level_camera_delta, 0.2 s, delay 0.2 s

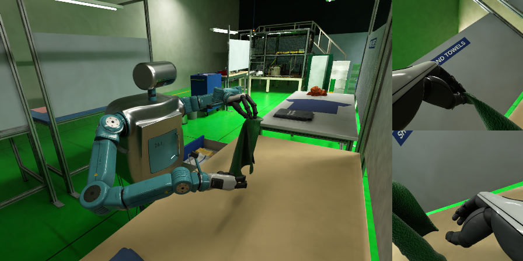R 138 434 681, 58 31 75, 79 -1 -61, 27, tips 15 26 124, 21 68 125, 4 68 126. L 205 238 797, 39 67 -63, -36 74 57, 1, tips 15 -39 125, 21 -54 127, 3 -55 128. Base. Camera 1435, -1 34 94, 100 3 0

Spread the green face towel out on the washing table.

R523500519500500501499t500500500i500500500m500500500 L500500500500500500499t505460478i497530484m502518490 B500500500
